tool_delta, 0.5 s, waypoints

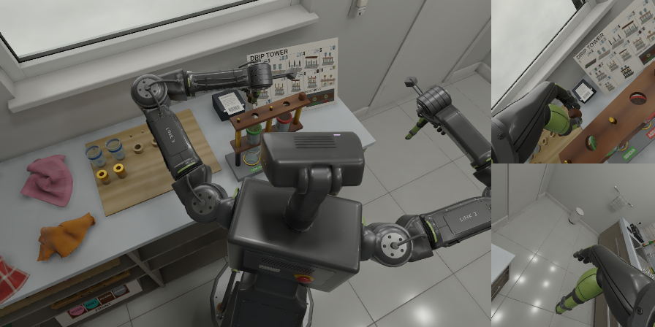R 603 806 628, -1 100 0, 93 1 37, 96, tips 15 -12 123, 21 106 124, 4 106 125, -13 107 122, -28 104 102. L 44 801 761, -1 100 1, 23 2 -97, 14, tips 15 -30 124, 24 -58 125, 6 -62 125, -10 -42 56, -22 -42 51. Base. Camera 1941, 2 85 52, 100 -3 0

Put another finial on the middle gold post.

R500501500 L560540481500501523486t501487496i498506498m500506497r500500500l501501500 B500500500
